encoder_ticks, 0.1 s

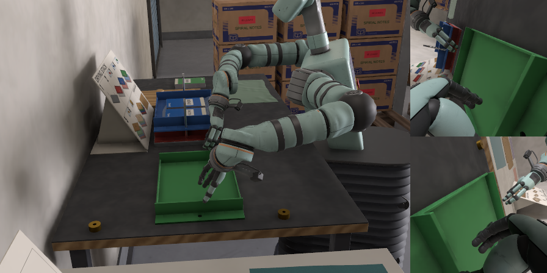R joints 113 2 -77 78 87 -52 2, 404 307 887, 43 16 -89, -34 94 0, 37, tips 13 15 104, 18 64 105, 3 64 105. L joints 117 143 -117 95 163 -79 -96, 329 592 889, 43 16 -89, -34 94 0, 66, tips 13 0 105, 17 -77 107, 4 -80 105. Torso joints 139. Base. Camera 44 1509 1444, 27 -88 -39, -96 -28 -3
3335,2073,1177,2934,3037,1453,2074,37,13,15,104,18,64,105,3,64,105,3384,3671,720,3127,3900,1152,951,66,13,0,105,17,-77,107,4,-80,105,139,0,0,2048

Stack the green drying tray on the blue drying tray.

3328,2070,1174,2928,3032,1458,2067,36,13,15,104,18,63,105,3,64,105,3387,3673,710,3130,3896,1161,942,58,13,-5,105,18,-75,105,4,-75,105,139,0,0,2048
